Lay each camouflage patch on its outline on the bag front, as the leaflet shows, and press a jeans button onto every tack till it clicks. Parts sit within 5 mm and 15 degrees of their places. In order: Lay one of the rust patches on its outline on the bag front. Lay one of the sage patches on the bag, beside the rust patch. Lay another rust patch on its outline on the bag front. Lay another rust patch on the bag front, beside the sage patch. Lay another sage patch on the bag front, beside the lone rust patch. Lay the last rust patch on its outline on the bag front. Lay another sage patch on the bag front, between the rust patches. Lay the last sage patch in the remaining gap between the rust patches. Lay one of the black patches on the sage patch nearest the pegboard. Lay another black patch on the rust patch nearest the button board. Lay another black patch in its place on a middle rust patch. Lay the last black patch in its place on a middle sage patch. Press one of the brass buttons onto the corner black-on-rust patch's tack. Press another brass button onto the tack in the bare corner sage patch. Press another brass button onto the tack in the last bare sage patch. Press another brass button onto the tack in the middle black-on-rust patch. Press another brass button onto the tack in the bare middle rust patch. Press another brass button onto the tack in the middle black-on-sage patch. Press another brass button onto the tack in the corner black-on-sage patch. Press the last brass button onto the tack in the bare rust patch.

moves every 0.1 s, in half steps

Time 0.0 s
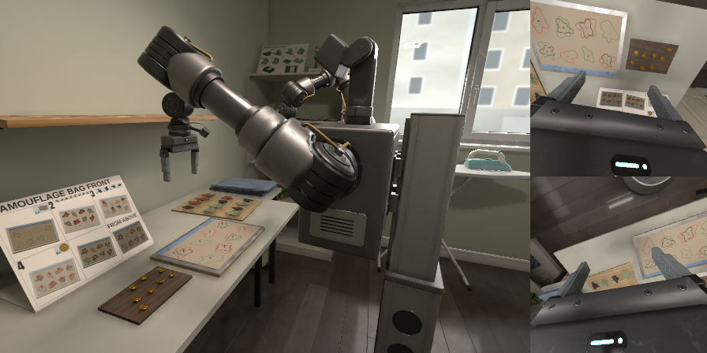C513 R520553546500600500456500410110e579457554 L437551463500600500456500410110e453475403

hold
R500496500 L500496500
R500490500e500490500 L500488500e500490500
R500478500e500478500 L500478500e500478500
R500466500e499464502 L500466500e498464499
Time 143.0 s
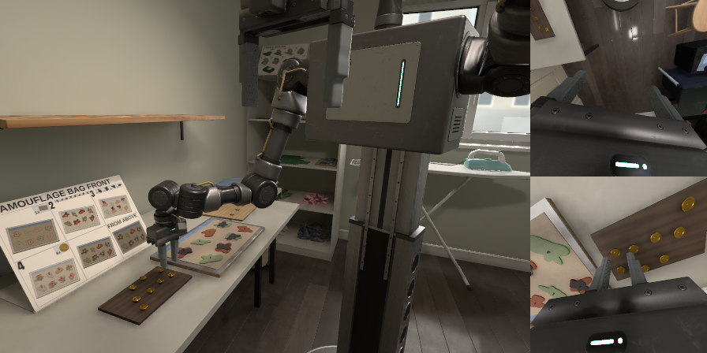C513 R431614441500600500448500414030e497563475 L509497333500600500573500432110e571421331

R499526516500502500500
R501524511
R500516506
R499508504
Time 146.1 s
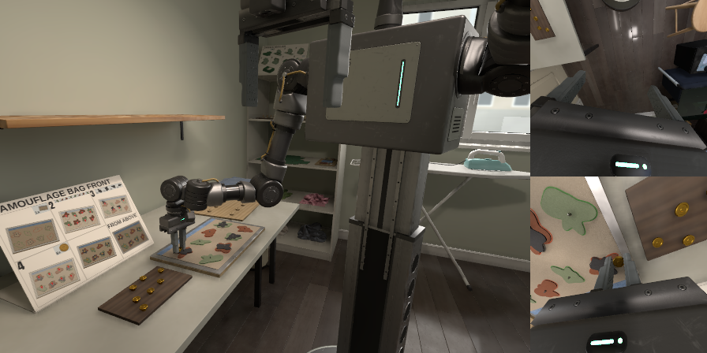C513 R430616468500600500448500415019e503565484 L509497333500600500573500432110e571421331

R498506579
R498506556
R500504535
R499502516
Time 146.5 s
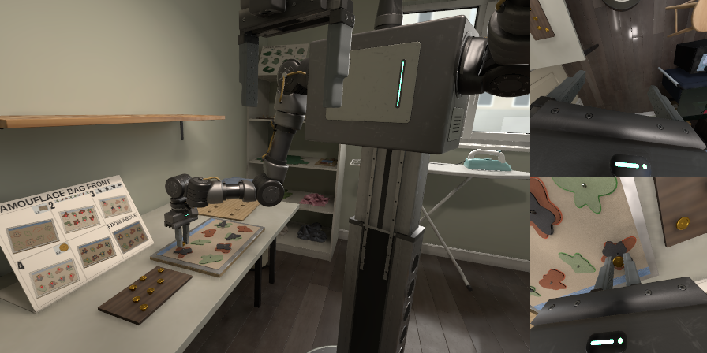C513 R430617478500600500448500415019e504566486 L509497333500600500573500432110e571421331

hold
hold
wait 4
R502512499
R503522497
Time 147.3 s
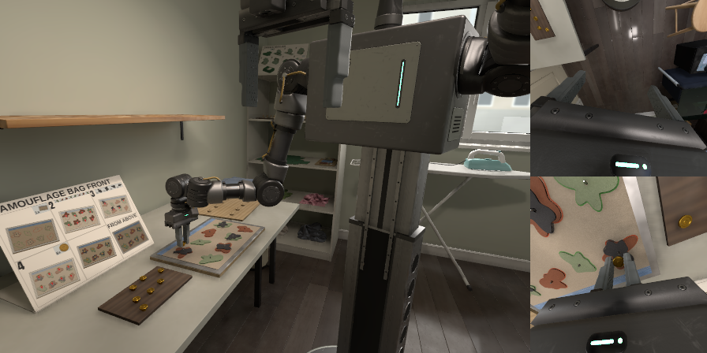C513 R430618478500600500448500415019e504566486 L509497333500600500573500432110e571421331

R503528497
R501524498
R500522500
R500520500
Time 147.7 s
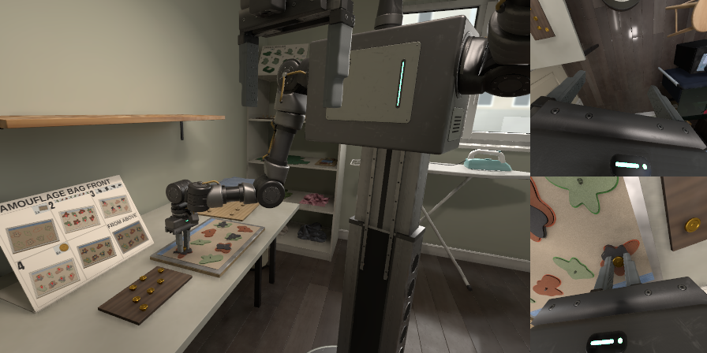C513 R430622478500600500448500415019e505566483 L509497333500600500573500432110e571421331

R500516500
R500514500
R500504500
R500496500
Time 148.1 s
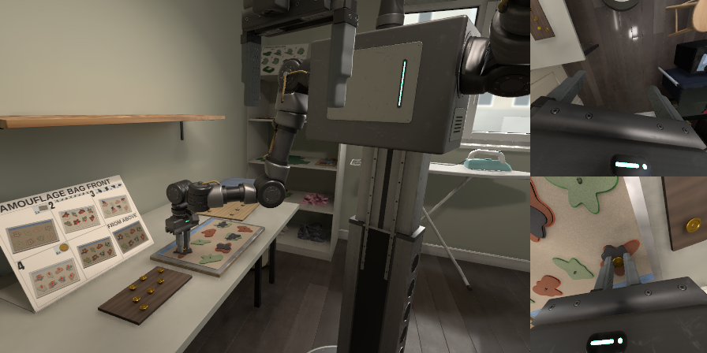C513 R430622478500600500448500415019e505566483 L509497333500600500573500432110e571421331

R500492500
hold
hold
hold
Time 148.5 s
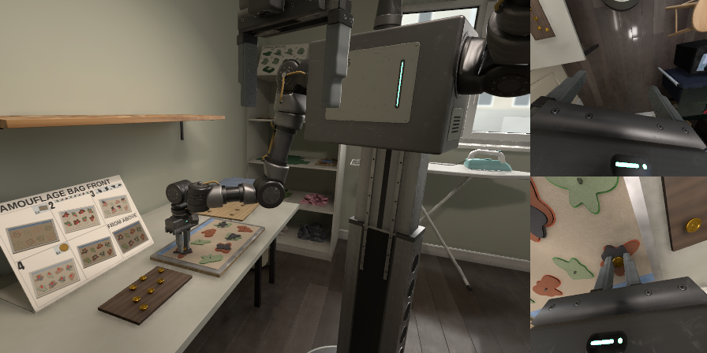C513 R430622478500600500448500415019e505566483 L509497333500600500573500432110e571421331

hold
R500492500500500500511
hold
hold
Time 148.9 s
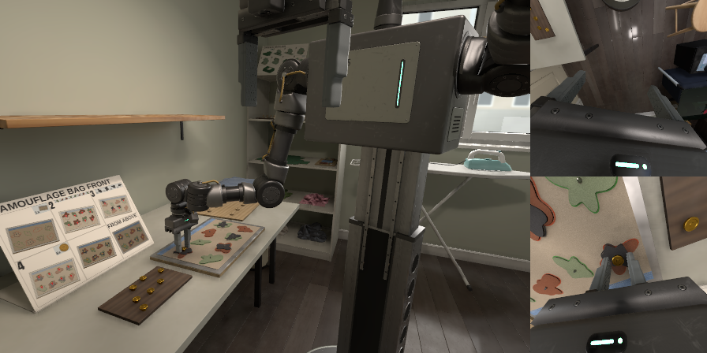C513 R430621478500600500448500415030e505566484 L509497333500600500573500432110e571421331

hold
R502496501
R500482500
R495472482
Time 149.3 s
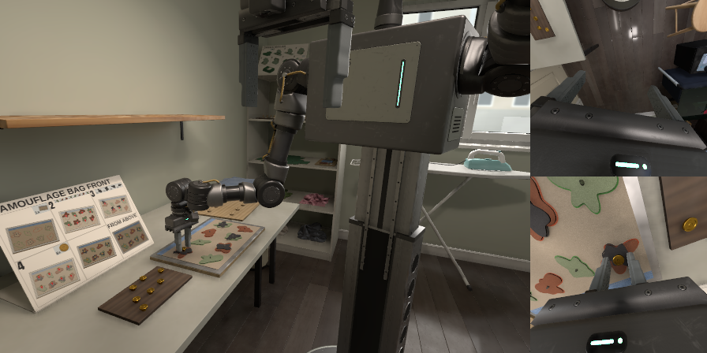C513 R430620478500600500448500415030e505566485 L509497333500600500573500432110e571421331

R484470454
R475482422
R468494401
R468506397
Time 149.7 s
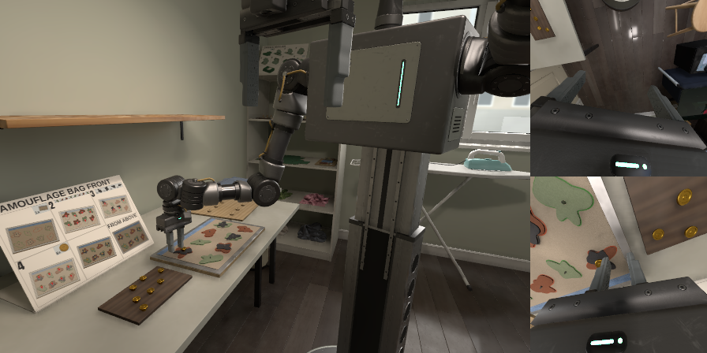C513 R426616465500600500448501415030e499564482 L509497333500600500573500432110e571421331

R469510406
R475510428
R485508452
R493504473
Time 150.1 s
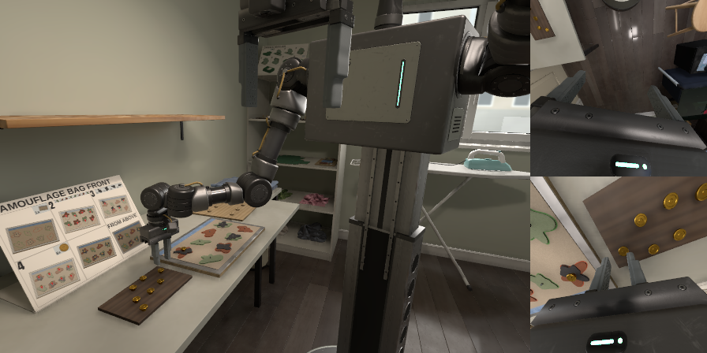C513 R421618450501600501448501415030e492562472 L509497333500600500573500432110e571421331

R497502489
hold
R500500500
hold
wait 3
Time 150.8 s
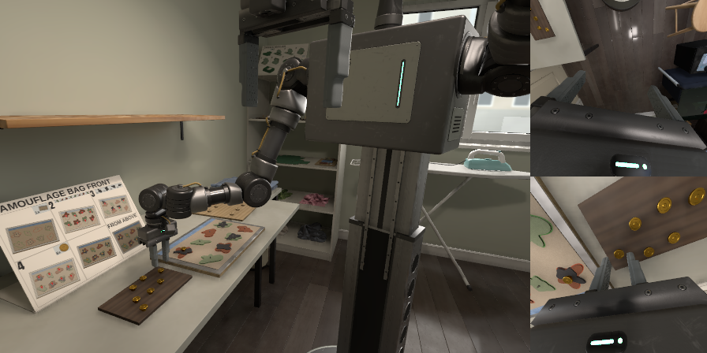C513 R421618449500600500448500415030e492561471 L509497333500600500573500432110e571421331

R500516500
R500532500
R500540500
R498532499
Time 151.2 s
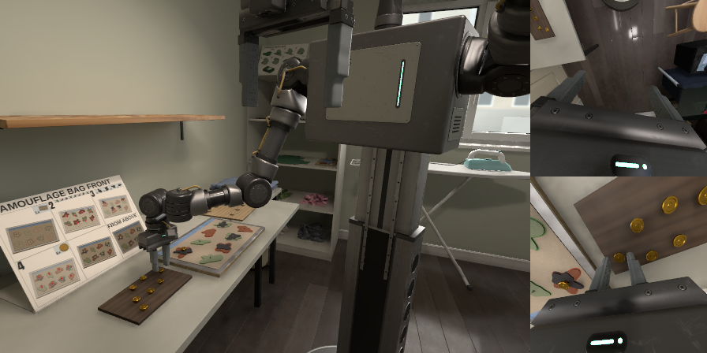C513 R421623449501600500448500415030e493561468 L509497333500600500573500432110e571421331

R501520498
hold
hold
R499500502499500502470
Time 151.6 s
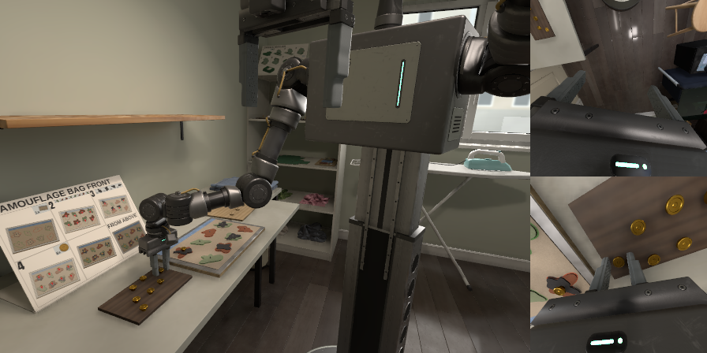C513 R421626449501600500448500415030e493561467 L509497333500600500573500432110e571421331

hold
R500500500
hold
hold
